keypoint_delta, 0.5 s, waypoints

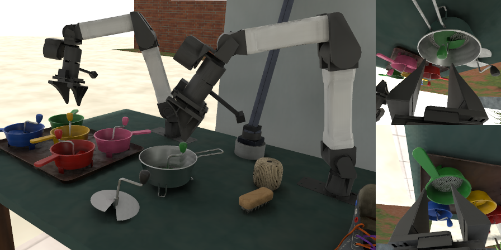R -414 292 1108, -12 97 -21, 97 7 -24, 46. L 13 267 746, -51 86 7, -14 0 -99, 46. Camera 402, 2 31 95, 100 -6 0

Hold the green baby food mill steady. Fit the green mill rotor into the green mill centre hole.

R486524559499491465502501506 L500500500500500500500500500
